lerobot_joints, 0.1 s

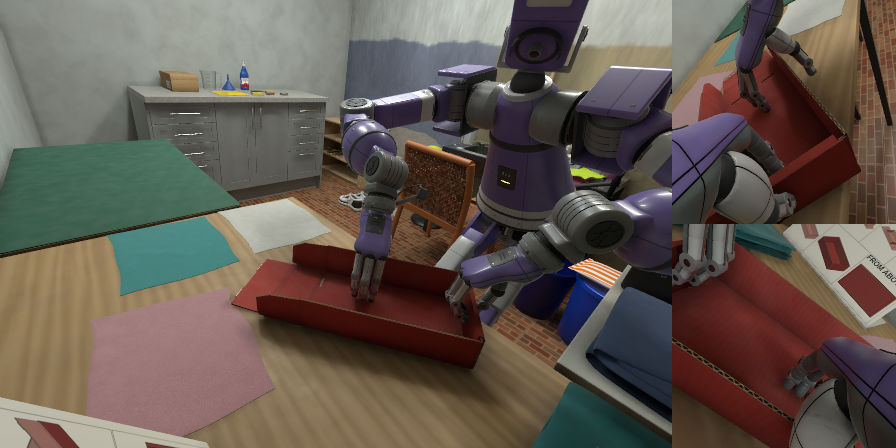R joints 109 24 -96 93 57 -51 39, 553 37 19, -2 -3 -100, 76 65 -3, 85, tips 15 -3 124, 21 97 126, 4 97 125, -13 97 122. L joints 80 67 -58 114 77 -57 -7, 475 214 42, -4 5 -100, -66 75 6, 3, tips 15 -46 122, 19 -64 124, 4 -65 124, -12 -65 120. Torso joints 373. Base. Camera 936 391 406, -54 -70 -46, -81 58 8
{"right_j1.pos": 108.8, "right_j2.pos": 24.2, "right_j3.pos": -95.7, "right_j4.pos": 93.0, "right_j5.pos": 56.9, "right_j6.pos": -50.9, "right_j7.pos": 38.7, "right_grip.pos": 89, "right_thumb_x.pos": 15.2, "right_thumb_y.pos": -3.2, "right_thumb_z.pos": 124.0, "right_index_x.pos": 20.9, "right_index_y.pos": 96.9, "right_index_z.pos": 125.7, "right_middle_x.pos": 4.1, "right_middle_y.pos": 97.4, "right_middle_z.pos": 125.1, "right_ring_x.pos": -12.7, "right_ring_y.pos": 97.5, "right_ring_z.pos": 121.6, "left_j1.pos": 79.8, "left_j2.pos": 66.9, "left_j3.pos": -58.5, "left_j4.pos": 114.3, "left_j5.pos": 77.3, "left_j6.pos": -56.6, "left_j7.pos": -6.8, "left_grip.pos": 4, "left_thumb_x.pos": 14.9, "left_thumb_y.pos": -46.0, "left_thumb_z.pos": 121.7, "left_index_x.pos": 18.9, "left_index_y.pos": -64.0, "left_index_z.pos": 124.4, "left_middle_x.pos": 3.5, "left_middle_y.pos": -64.9, "left_middle_z.pos": 123.5, "left_ring_x.pos": -12.5, "left_ring_y.pos": -65.0, "left_ring_z.pos": 120.1, "t1.pos": 372.7, "forward.pos": 0.0, "left.pos": 0.0, "turn_left.pos": 0.0}

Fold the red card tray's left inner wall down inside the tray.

{"right_j1.pos": 108.8, "right_j2.pos": 24.1, "right_j3.pos": -95.7, "right_j4.pos": 92.7, "right_j5.pos": 57.2, "right_j6.pos": -50.9, "right_j7.pos": 38.4, "right_grip.pos": 88, "right_thumb_x.pos": 15.2, "right_thumb_y.pos": -2.9, "right_thumb_z.pos": 124.4, "right_index_x.pos": 21.0, "right_index_y.pos": 96.8, "right_index_z.pos": 125.8, "right_middle_x.pos": 4.2, "right_middle_y.pos": 95.7, "right_middle_z.pos": 125.3, "right_ring_x.pos": -12.6, "right_ring_y.pos": 97.8, "right_ring_z.pos": 121.4, "left_j1.pos": 84.9, "left_j2.pos": 63.2, "left_j3.pos": -62.4, "left_j4.pos": 111.7, "left_j5.pos": 76.4, "left_j6.pos": -64.1, "left_j7.pos": -4.7, "left_grip.pos": 0, "left_thumb_x.pos": 17.9, "left_thumb_y.pos": -69.0, "left_thumb_z.pos": 109.7, "left_index_x.pos": 19.9, "left_index_y.pos": -46.0, "left_index_z.pos": 118.4, "left_middle_x.pos": 4.5, "left_middle_y.pos": -58.9, "left_middle_z.pos": 121.5, "left_ring_x.pos": -12.5, "left_ring_y.pos": -62.0, "left_ring_z.pos": 120.1, "t1.pos": 372.4, "forward.pos": 0.0, "left.pos": 0.0, "turn_left.pos": 0.0}
